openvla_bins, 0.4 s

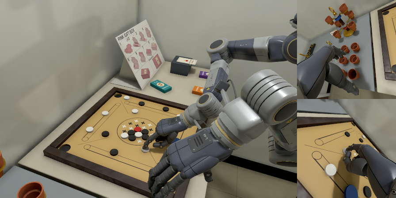R 49 179 825, -20 82 53, -98 -18 -9, 0, tips 33 78 95, 29 111 121, 5 41 64, -10 37 59, -22 37 54. L 69 167 460, -5 84 54, 99 -4 15, 96, tips 15 12 123, 21 -106 124, 4 -106 125, -13 -107 122, -28 -104 102. Base. Camera 614, 5 -84 -54

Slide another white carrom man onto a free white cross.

113 113 151 128 128 128 0 128 128 128 128 127 128 128 128 128 128 128 128 128 128 128 128 128 128 128 128 128 255 128 128 128 128 128 128 128 128 128 128 128 128 128 128 128 128 128 128
